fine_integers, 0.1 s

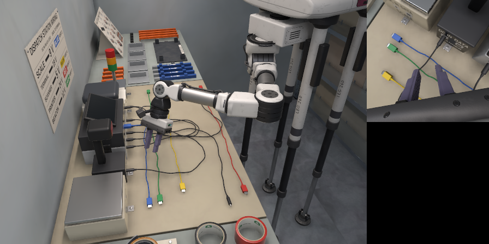R 781 52 940, 40 19 -90, 44 -90 0, 30. Base. Camera 1072 865 1649, -38 -72 -57, -88 48 -2
78066,5204,94002,-28901,-6748,-6723,2963,0,0,0

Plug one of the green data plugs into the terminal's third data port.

78366,8668,92695,-27878,-9137,-6500,2963,0,0,-1
